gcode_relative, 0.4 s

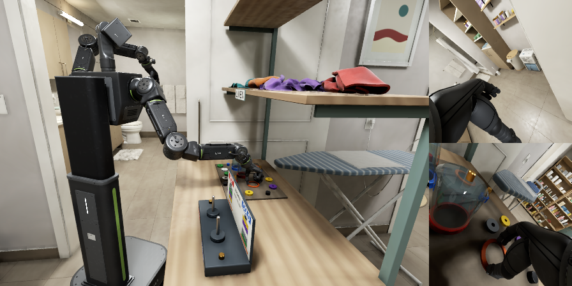R 194 -701 23, -2 -2 -100, 62 -78 0, 46, tips 13 12 105, 20 69 106, 4 73 105, -8 35 49, -18 34 44. L 473 33 492, 0 0 -100, -100 0 0, 81, tips 13 10 103, 18 -89 104, 3 -90 105, -11 -90 102, -24 -88 86. Base. Camera -781 -802 493, 92 29 -27, 31 -95 2

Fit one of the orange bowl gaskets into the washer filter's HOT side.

T1 G91 G1 X-0.4 Y0.7 Z8.7 A0.0 B-0.6 C-0.4 S31.5
T1 M100 (thumb) 0.0 -2.8 2.0
T1 M100 (index) 0.1 1.0 1.1
T1 M100 (middle) 0.0 1.0 1.0
T1 M100 (ring) -1.0 0.7 -0.5
T1 M100 (little) -0.5 0.6 -1.2
T2 G91 G1 X0.2 Y-0.3 Z-0.1
